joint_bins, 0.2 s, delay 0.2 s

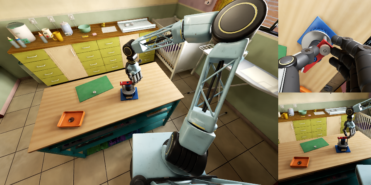R joints 29 39 70 111 -42 62 -166, 603 226 194, 0 0 -100, -71 -71 0, 25, tips 0 -25 176, 30 23 178, 0 24 178, -30 23 178. Torso joints 520. Camera 15 200 784, 61 -2 -79, -4 -100 0

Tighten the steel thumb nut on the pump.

128 127 128 128 129 128 130 13 128 135 126 128 126 127 128 126 127 128 125 127 128
